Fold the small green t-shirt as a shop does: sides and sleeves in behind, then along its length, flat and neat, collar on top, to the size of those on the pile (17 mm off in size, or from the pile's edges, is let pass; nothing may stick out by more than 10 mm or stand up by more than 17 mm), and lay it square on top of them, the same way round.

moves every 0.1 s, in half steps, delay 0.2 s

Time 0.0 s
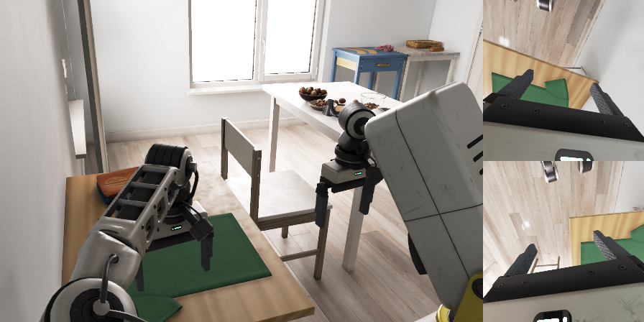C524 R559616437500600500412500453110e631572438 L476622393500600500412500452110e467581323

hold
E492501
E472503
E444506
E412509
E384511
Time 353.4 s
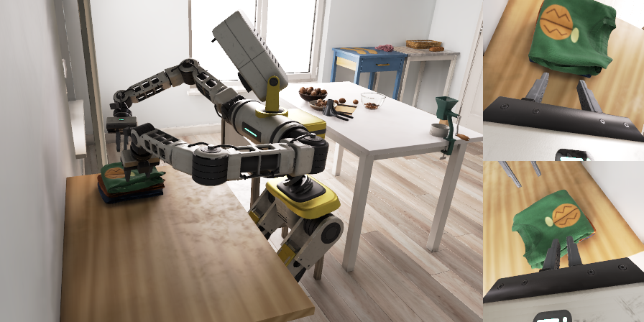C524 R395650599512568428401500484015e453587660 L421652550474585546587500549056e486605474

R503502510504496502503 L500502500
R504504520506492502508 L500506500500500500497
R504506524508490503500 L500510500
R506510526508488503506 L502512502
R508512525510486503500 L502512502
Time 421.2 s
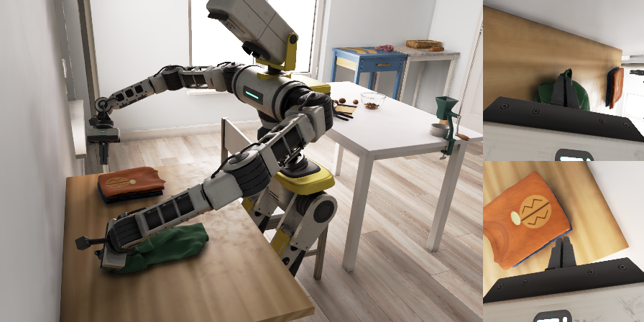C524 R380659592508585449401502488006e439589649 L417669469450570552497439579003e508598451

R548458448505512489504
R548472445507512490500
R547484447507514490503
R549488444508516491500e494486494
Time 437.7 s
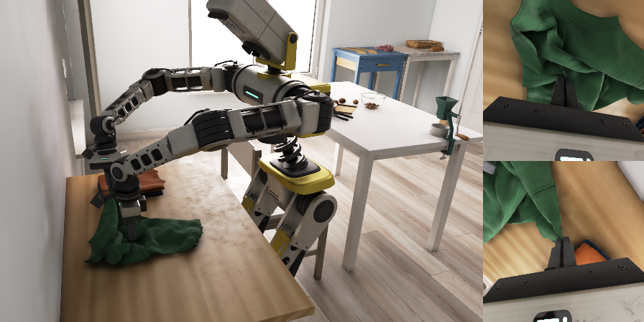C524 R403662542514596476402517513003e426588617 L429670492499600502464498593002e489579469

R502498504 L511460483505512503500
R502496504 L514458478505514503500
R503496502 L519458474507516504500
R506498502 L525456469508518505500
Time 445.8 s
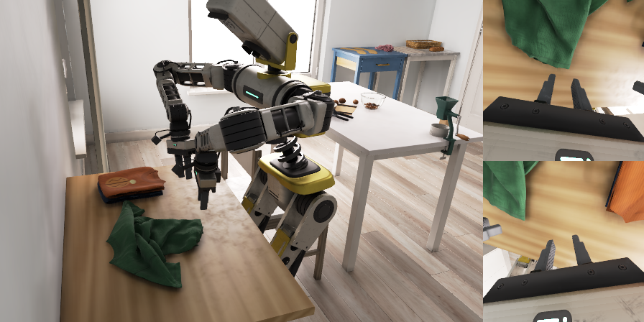C524 R459656559512597479433524570034e432585638 L477658519492598515475483595032e507573449

R500500500 L513504439
L514504435502500501500
L513502437
L513502444502500501500
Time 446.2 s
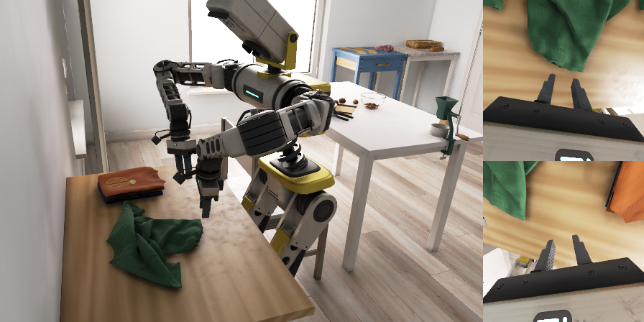C524 R459656559512597479433524570034e432585638 L480659506491598517475481595032e520572441

L511504450e559518479
L508502462e546518485
L506502476
hold
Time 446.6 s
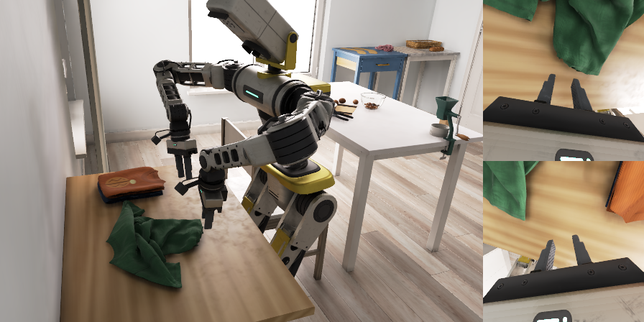C524 R459656559512597479433524570034e432585638 L482660494490598518475480595032e533574437

hold
L500500500
hold
L498500499
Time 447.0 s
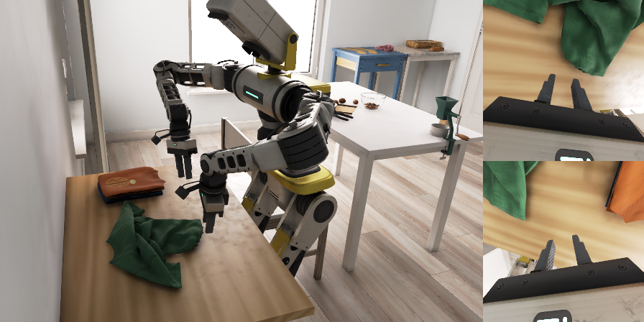C524 R459656559512597479433524570034e432585638 L483660492490598518475480595032e534575436

L488504497498496499500
L474510495498494496500
L468514494496492495500
L465518491493490496500
L465522491492490495500
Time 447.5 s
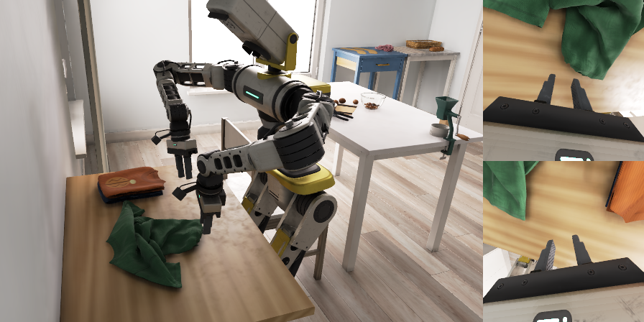C524 R459656559512597479433524570034e432585638 L479661491491598516472482594032e529575438

L466524494492490495500
L472526496492488495500
L482528495492488495500
L489528495492490495500
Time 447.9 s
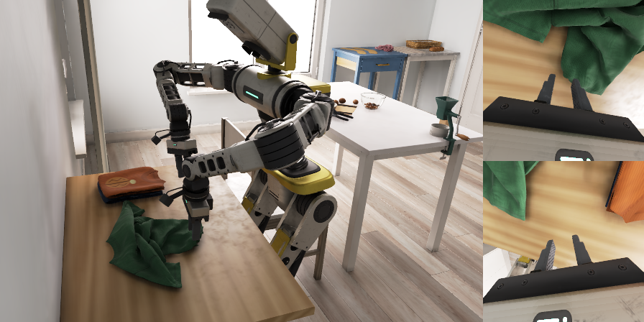C524 R459656559512597479433524570034e432585638 L472666490494599510464489593032e520578441

L496530499495494497500
L498530499e485510509
L500530500
L500524500
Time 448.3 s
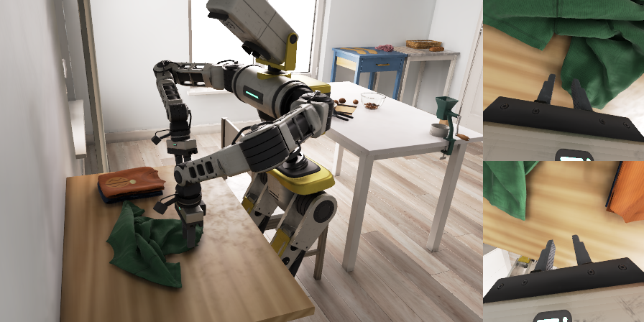C524 R459656559512597479433524570034e432585638 L470673489498600505458494590032e515580444

L500520500500500500495
L498512503
L497504508500500500495
L497502508
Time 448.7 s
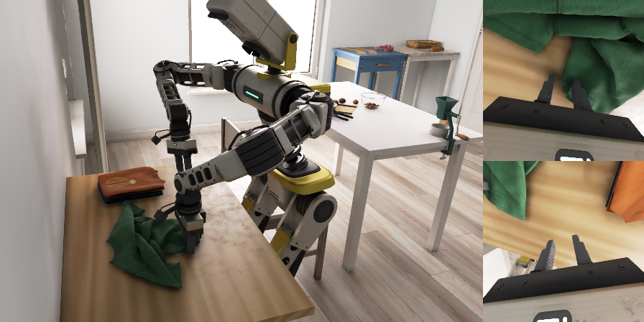C524 R459656559512597479433524570034e432585638 L470678489497600505458494590027e513583445

L497504505500500500494
L497504505
L497502505498500499494
L497504505
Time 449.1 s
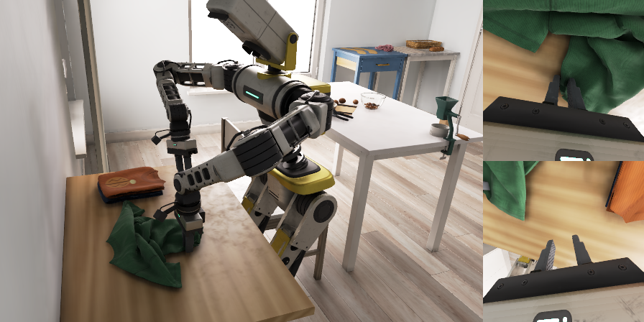C524 R459656559512597479433524570034e432585638 L469678491497600505458494590016e512583445

L497504505500500500497
L497504505
L498504503
hold
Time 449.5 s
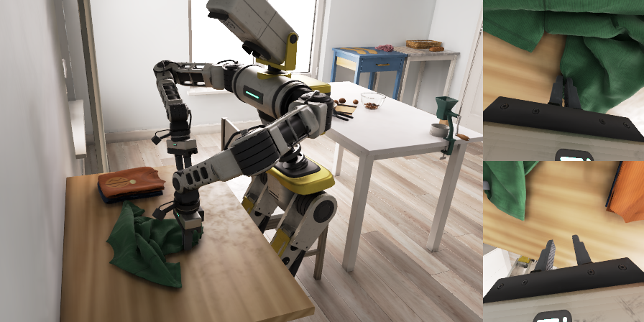C524 R459656559512597479433524570034e432585638 L468678492498600505458495590006e511583446

hold
L502504501500500500495
hold
hold
